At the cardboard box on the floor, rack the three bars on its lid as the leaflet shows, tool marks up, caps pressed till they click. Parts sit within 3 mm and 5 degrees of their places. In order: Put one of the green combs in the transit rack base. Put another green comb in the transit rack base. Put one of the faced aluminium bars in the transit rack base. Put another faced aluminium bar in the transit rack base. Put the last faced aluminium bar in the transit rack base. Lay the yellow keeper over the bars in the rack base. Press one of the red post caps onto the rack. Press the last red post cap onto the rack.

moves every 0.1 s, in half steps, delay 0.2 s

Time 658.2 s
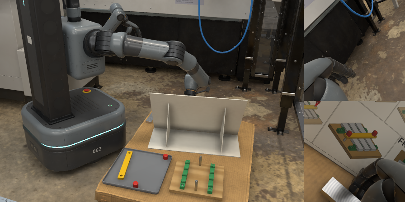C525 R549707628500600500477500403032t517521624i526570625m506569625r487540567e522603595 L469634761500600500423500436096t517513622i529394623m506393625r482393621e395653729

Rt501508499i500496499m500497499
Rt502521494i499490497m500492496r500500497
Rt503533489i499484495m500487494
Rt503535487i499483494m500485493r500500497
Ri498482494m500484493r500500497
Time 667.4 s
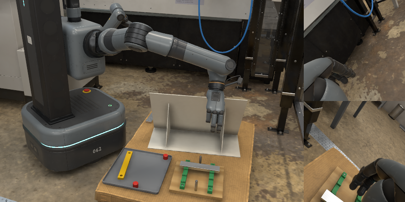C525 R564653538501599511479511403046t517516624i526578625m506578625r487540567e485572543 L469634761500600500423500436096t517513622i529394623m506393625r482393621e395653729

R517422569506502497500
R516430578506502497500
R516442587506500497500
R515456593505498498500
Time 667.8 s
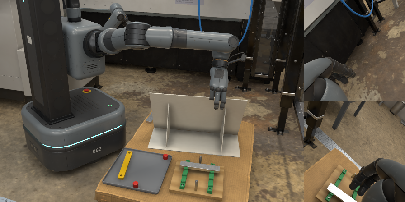C525 R568635552505599515477516404046t517516624i526578625m506578625r487540567e487571544 L469634761500600500423500436096t517513622i529394623m506393625r482393621e395653729

R514470597505498498500
R514488602
R511506603502500501500
R508526601501500503500
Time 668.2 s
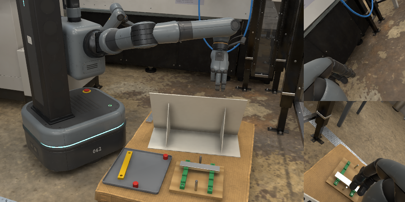C525 R571626573507598519479520404046t517516624i526578625m506578625r487540567e495572549 L469634761500600500423500436096t517513622i529394623m506393625r482393621e395653729

R506546595498500503500
R502560586496502507500
R500570578494502506500e547514556
R499576572494502506500e542518556
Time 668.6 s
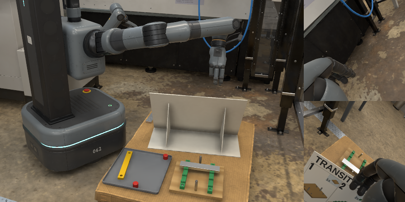C525 R572633594504598518478519404046t517516624i526578625m506578625r487540567e506575560 L469634761500600500423500436096t517513622i529394623m506393625r482393621e395653729

R497576571494502506500
R493582567493502505500
R492584564492502502500
R489584560492502502500
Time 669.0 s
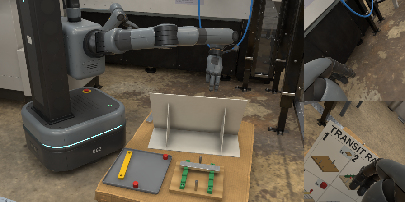C525 R572650610499599513475513404046t517516624i526578625m506578625r487540567e515581573 L469634761500600500423500436096t517513622i529394623m506393625r482393621e395653729

R487586559492502502500
R487586559493502501500
R485588556494502499500
R481588554492502498500
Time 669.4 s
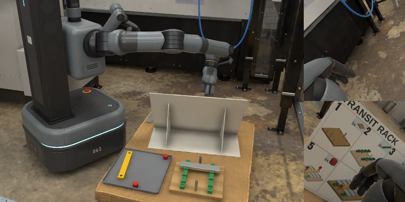C525 R569669623497600507473506404046t517516624i526578625m506578625r487540567e521591587 L469634761500600500423500436096t517513622i529394623m506393625r482393621e395653729

R481586554493500496500
R483574548495500497500
R484558537496500495500
R489536524
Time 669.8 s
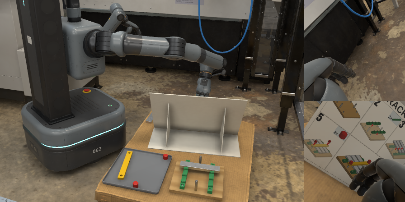C525 R565688635498600501472501404046t517516624i526578625m506578625r487540567e523602601 L469634761500600500423500436096t517513622i529394623m506393625r482393621e395653729

R495514509
R500502500
hold
hold
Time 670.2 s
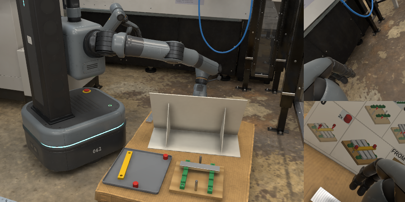C525 R563695639500600500472500404046t517516624i526578625m506578625r487540567e522605604 L469634761500600500423500436096t517513622i529394623m506393625r482393621e395653729

R502516501
R503532499
R503544499500502500500
R503546499500502500500t500505500i500497500m500496500
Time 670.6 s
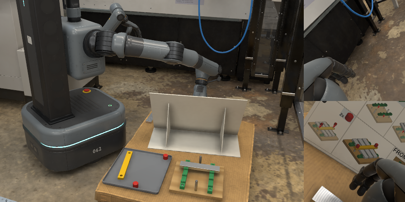C525 R563699639500600500472500404046t517516624i526578625m506578625r487540567e522608606 L469634761500600500423500436096t517513622i529394623m506393625r482393621e395653729

R501538498t500507500i500495500m500494500
R501526498i499495500m500494500
R500514500t500506500i499495500m500494500
R500504500t500505500i499495500m500494500
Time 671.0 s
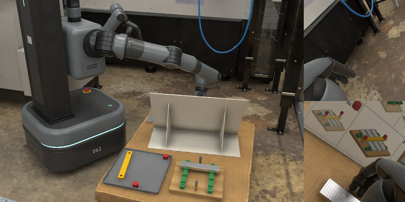C525 R564707639500600500471500404035t517522624i526573625m506573625r487540567e520613609 L469634761500600500423500436096t517513622i529394623m506393625r482393621e395653729

Rt500506500i499494500m500494500
Rt500502499i499494500m500500499
Rt501508498i500497499m500496498
Rt502521494i499492497m500490496r500500498
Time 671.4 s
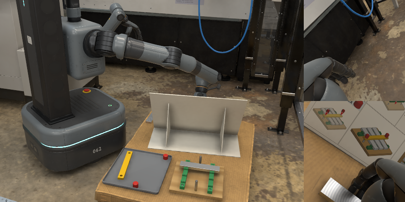C525 R564707639500600500471500404030t516523624i525568625m506569625r487540567e520613609 L469634761500600500423500436096t517513622i529394623m506393625r482393621e395653729

Rt504533488i499486495m500484494r500500497
Rt504536486i499484495m500483493r500500497
R499498497t504534487r500500497
R500476500r500500497
R504452497r500500497
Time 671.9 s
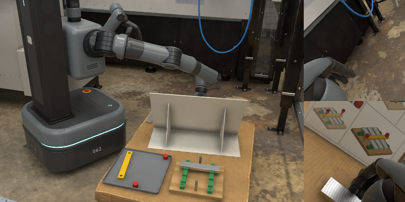C525 R564707639500600500471500404026t516525623i525568624m506568624r487540564e520613609 L469634761500600500423500436096t517513622i529394623m506393625r482393621e395653729

R521430479501500503500r500500497
R539420460503500506500
R546416450506500506500r500501497
R545416447507500504500
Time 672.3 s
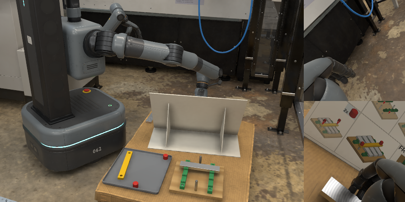C525 R567696636499600500472500404026t516526623i525568624m506568624r487540560e522605603 L469634761500600500423500436096t517513622i529394623m506393625r482393621e395653729

R544416446507500504500
R544416446507500504500r500501499
R540416445506500501500
R539416442506498501500
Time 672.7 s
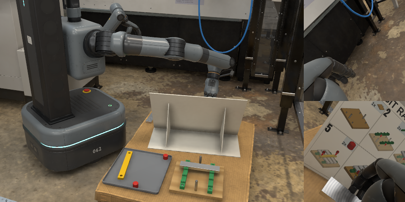C525 R577678624496600506472504404026t516526623i525568624m506568624r487542557e522596594 L469634761500600500423500436096t517513622i529394623m506393625r482393621e395653729

R538416441507498499500
R534416439507498499500
R532416438505498498500
R532420435505498498500
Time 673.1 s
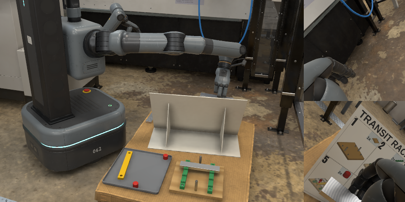C525 R586659612495599511473509404026t516526623i525568624m506568624r486542557e521588586 L469634761500600500423500436096t517513622i529394623m506393625r482393621e395653729

R528422433506498497500
R526422430506498497500
R521426425506498497500
R520432419506498497500
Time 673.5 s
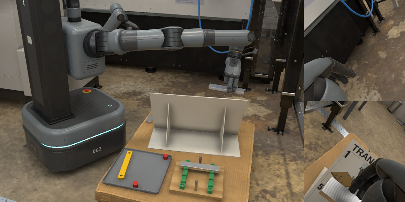C525 R592642597497599515475514404026t516526623i525568624m506568624r486542557e518581580 L469634761500600500423500436096t517513622i529394623m506393625r482393621e395653729

R516442410505500498500
R510456405507502499500
R501480400505502503500
R492502395504502505500
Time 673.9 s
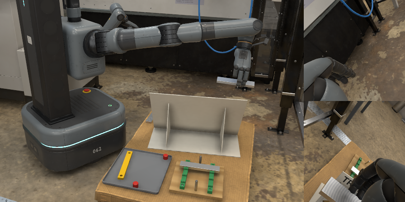C525 R597628579498598520475519405026t516526623i525568624m506568624r486542557e516578575 L469634761500600500423500436096t517513622i529394623m506393625r482393621e395653729

R488524399502504505500
R483540403500504504500
R480554413497502505500
R477562418495504504500
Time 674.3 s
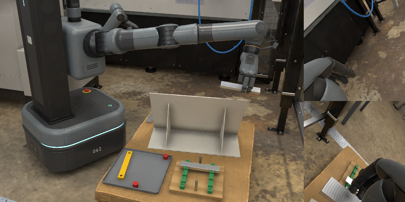C525 R595630556495597523472521406026t516526623i525568624m506568624r486542557e514581571 L469634761500600500423500436096t517513622i529394623m506393625r482393621e395653729

R475566426495504504500
R470570431494502503500
R466572433492500502500
R462574437492500502500
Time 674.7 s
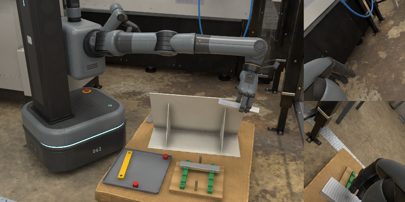C525 R589645539492598520470517406026t516526623i525568624m506568624r486542557e512586564 L469634761500600500423500436096t517513622i529394623m506393625r482393621e395653729

R458572440491498500500
R452570443489498499500
R443568446489498499500
R440568448490496497500
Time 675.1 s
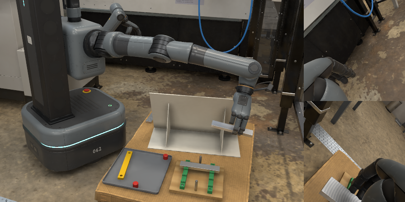C525 R580662525491599514470511405026t516526623i525568624m506568624r486542557e506587556 L469634761500600500423500436096t517513622i529394623m506393625r482393621e395653729

R434564450489494496500
R428560453488494493500
R423556457490494492500
R424550460492494493500
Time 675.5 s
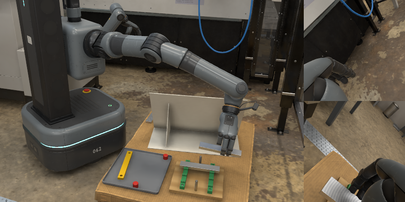C525 R566678513493600506474504404026t516526623i525568624m506568624r486542557e499583549 L469634761500600500423500436096t517513622i529394623m506393625r482393621e395653729

R435538468494494494500
R451526477497494494500
R473512487
hold
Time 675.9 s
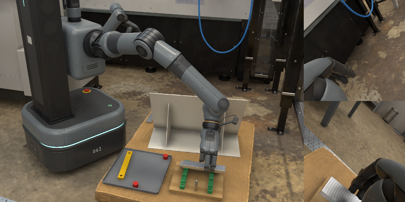C525 R551688506499600501478500402026t516526623i525568624m506568624r486542557e494578546 L469634761500600500423500436096t517513622i529394623m506393625r482393621e395653729

hold
hold
hold
hold
